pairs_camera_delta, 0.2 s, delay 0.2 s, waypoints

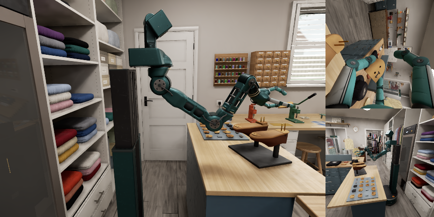R 632 -34 883, 97 25 -3, 15 -64 -75, 68, tips 0 -20 155, 41 23 152, -52 30 152. Base. Camera 1433, -2 -98 -21

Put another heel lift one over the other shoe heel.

position x=+37 y=+41 z=+11 rotation rx=+6.5 ry=-3.6 rz=+15.2 grip=-15 thumb thumb_x=+0 thumb_y=+6 thumb_z=-2 index index_x=+0 index_y=+0 index_z=+0 middle middle_x=+14 middle_y=-8 middle_z=-1 | base forward=+0 left=+0 turn_left=+0.0
